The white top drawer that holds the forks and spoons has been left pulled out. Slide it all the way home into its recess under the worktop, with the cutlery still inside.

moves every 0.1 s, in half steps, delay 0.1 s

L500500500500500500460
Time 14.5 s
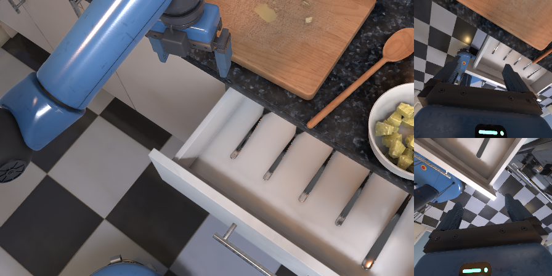C566 R552683258500600500599500514094e484642219 L477670354502600501594498467094e417637306

L496504492502500497460
L489510481508502493460
L480520467513506490500
R498498499 L474530452518506486460
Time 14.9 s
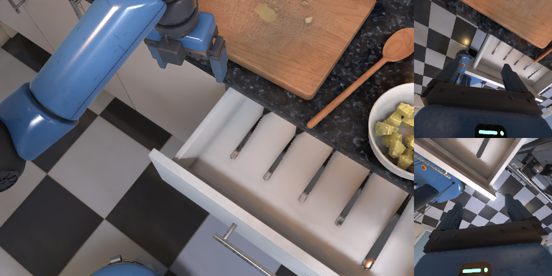C566 R552683258500600500599500514094e484642219 L476671352504600504594497466089e414639303

L468538440522508481460
L463544434524510478460
L461548432525508477460
L462550431524508478469
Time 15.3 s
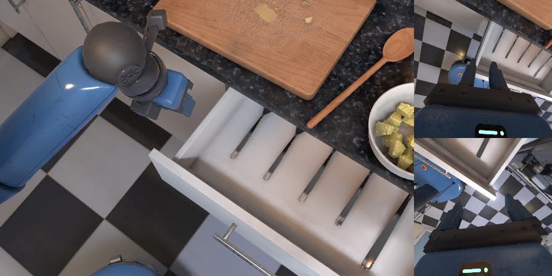C566 R552683258500600500599500514094e484642219 L468680338520596521590490459024e394645287

L464552432524508478500
L465556433524508478500
L470560434523510480500
L473566437522510481500
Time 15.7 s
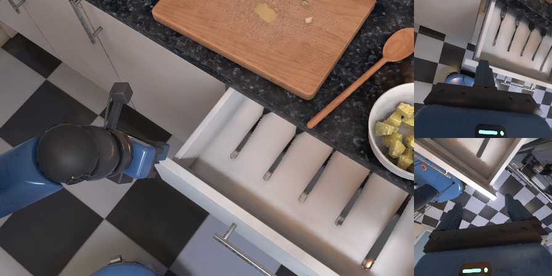C566 R551683258500600500599500514094e484642219 L460692323537585537586485451000e367643274

L482568448518508483500
L494568462515506487500
L504570478514504488500
L516572492513504487500
